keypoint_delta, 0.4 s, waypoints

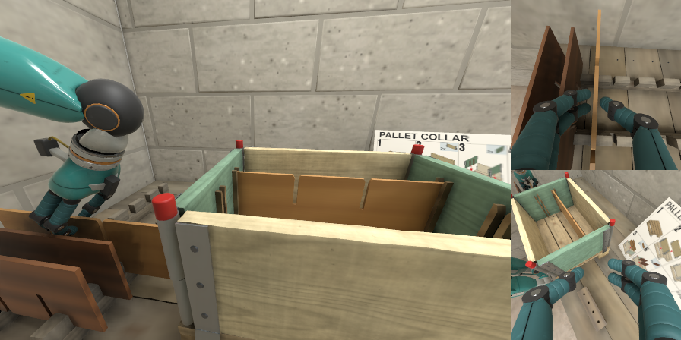R 454 -22 183, -52 74 42, 62 0 78, 34, tips 0 -26 145, 12 25 147, -12 25 147. L -328 192 264, -58 81 8, 15 0 99, 12, tips 0 14 145, 12 -15 146, -12 -15 146. Base. Head 3 20. Camera 1077, 0 34 94, 100 0 0

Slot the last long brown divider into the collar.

R500500500497499496503499503t500499501i500500500m500500500 L500506500499500489502500513t500492500i500507500m500507500 B500500500 E499500
